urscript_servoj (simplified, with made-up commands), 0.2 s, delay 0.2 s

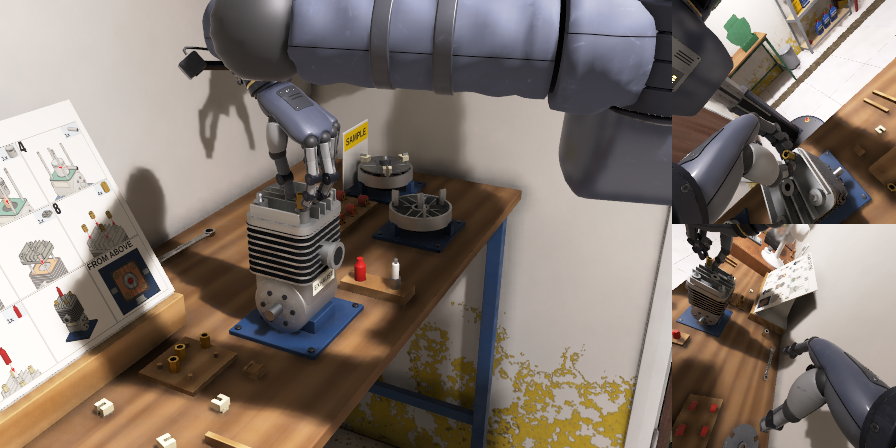R joints 107 57 -112 75 130 -61 -54, 600 -327 1092, 0 0 -100, 48 88 0, 96, tips 15 -12 123, 24 104 125, 7 106 125, -10 40 66, -21 39 59. L joints 92 5 -101 73 121 -106 -135, 446 11 1020, 0 -1 -100, 92 -40 0, 18, tips 15 -31 124, 24 -64 126, 7 -64 126, -10 -40 65, -21 -39 59. Torso joints 755. Base. Camera 176 841 1380, 24 -88 -42, -97 -25 -1
right: servoj([1.8631, 0.9889, -1.9501, 1.3060, 2.2687, -1.0605, -0.9470])
right: rq_move(0)
right: set_thumb([0.015, -0.012, 0.123])
right: set_index([0.024, 0.104, 0.125])
right: set_middle([0.007, 0.106, 0.125])
right: set_ring([-0.010, 0.040, 0.066])
right: set_little([-0.021, 0.039, 0.059])
left: servoj([1.6011, 0.0832, -1.7627, 1.2729, 2.1088, -1.8577, -2.3494])
left: rq_move(207)
left: set_thumb([0.015, -0.031, 0.124])
left: set_index([0.024, -0.064, 0.126])
left: set_middle([0.007, -0.064, 0.126])
left: set_ring([-0.010, -0.040, 0.065])
left: set_little([-0.021, -0.039, 0.059])
set_torso([0.755])
set_base([0.000, 0.000, 0.0000])

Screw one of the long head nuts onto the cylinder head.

right: servoj([1.8473, 0.9935, -1.9418, 1.3099, 2.2624, -1.0524, -0.9501])
right: set_index([0.024, 0.105, 0.124])
left: servoj([1.5741, 0.3354, -1.7311, 1.4453, 2.2411, -1.4178, -1.6322])
left: set_little([-0.021, -0.039, 0.060])
set_torso([0.761])
set_base([0.000, 0.000, 0.0001])
